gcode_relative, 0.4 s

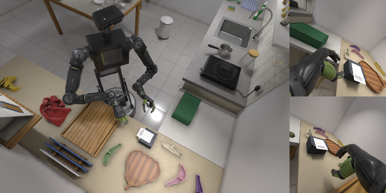R 519 -63 127, 46 12 -88, 89 -2 46, 48, tips 14 15 124, 24 78 125, 6 78 125, -10 40 66, -21 39 60. L 522 134 144, 80 -40 -44, -45 -89 -1, 40, tips 15 -20 124, 24 -74 125, 7 -75 125, -10 -40 66, -22 -39 59. Base. Camera 930 -192 1240, -43 28 -86, 41 91 9

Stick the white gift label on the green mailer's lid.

T2 G91 G1 X0.0 Y0.0 Z0.0 A0.0 B0.0 C0.0 S39.7
M100 (base) -30.0 -28.5 -7.3
